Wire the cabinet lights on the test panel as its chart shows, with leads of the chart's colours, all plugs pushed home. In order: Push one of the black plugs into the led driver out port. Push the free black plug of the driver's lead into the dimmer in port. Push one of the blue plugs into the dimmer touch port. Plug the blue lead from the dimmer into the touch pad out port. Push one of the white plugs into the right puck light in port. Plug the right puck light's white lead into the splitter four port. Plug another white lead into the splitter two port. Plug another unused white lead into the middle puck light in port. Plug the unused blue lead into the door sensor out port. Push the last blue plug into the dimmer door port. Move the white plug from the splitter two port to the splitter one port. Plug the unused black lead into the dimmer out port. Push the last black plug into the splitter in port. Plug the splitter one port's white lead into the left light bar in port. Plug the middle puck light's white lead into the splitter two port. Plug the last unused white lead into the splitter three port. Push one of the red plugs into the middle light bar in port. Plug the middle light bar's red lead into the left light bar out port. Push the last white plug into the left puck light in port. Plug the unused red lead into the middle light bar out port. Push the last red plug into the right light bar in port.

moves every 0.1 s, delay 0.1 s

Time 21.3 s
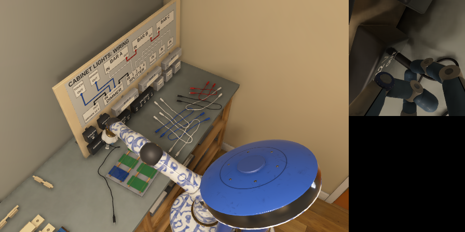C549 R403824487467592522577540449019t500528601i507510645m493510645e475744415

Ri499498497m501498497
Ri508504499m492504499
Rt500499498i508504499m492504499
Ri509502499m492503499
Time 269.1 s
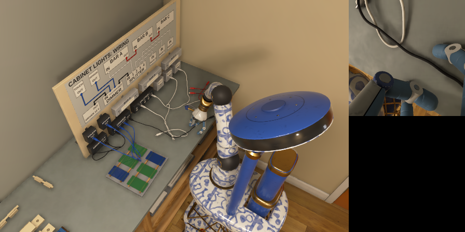C549 R528831516464588470568547557054t500528602i535520647m469518649e553719476

Rm513493498
Rm513493497
Rm509495498
hold
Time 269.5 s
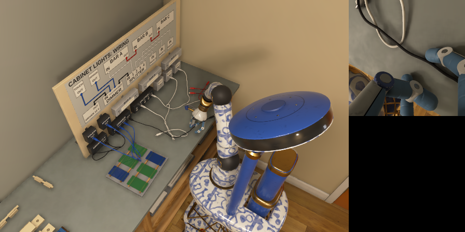C549 R528831516464588470568547557040t500528602i531518647m484510647e553719477

hold
R500486499
R501472498501499500500
R501469497503495500500
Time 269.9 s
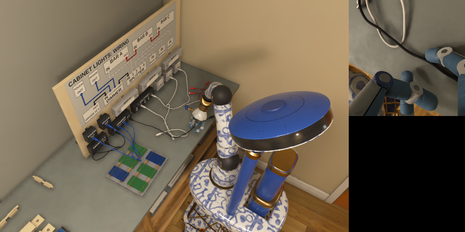C549 R528829516464588470568547557038t500528602i531518647m487508646e553718475

R501474497505491500500
R501481497508485500500
R501486496511480500500
R500489496512476499500
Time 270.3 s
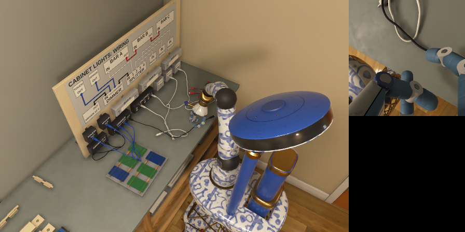C549 R529818515468591473560542568038t500528602i531518647m487508646e556714466

R500490495513473498500
R500491496513471497500
R500492496512470496500
R500494497511470496500
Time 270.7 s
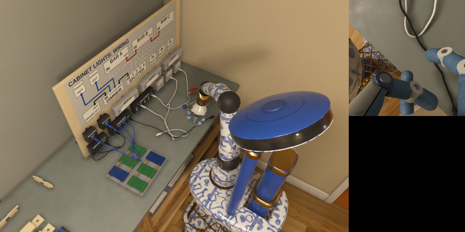C549 R529813513481596481524523594037t500528602i531518647m487508646e559711456

R501494497510470496500
R500494497509470495500
R500495498508470494500
R500496498507471493500
